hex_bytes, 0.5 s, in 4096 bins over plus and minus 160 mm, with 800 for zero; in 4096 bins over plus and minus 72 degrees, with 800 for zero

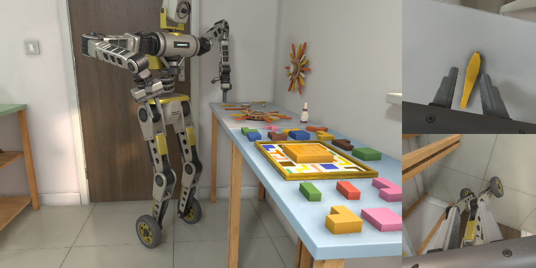R -180 204 1098, 21 92 34, -82 35 -45, 28. L 164 276 1938, 0 100 0, -5 0 100, 32. Base. Camera 1145, 0 26 97, 100 0 0

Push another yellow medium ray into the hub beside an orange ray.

800800800800800800BF2823834849800800800B4D800800800
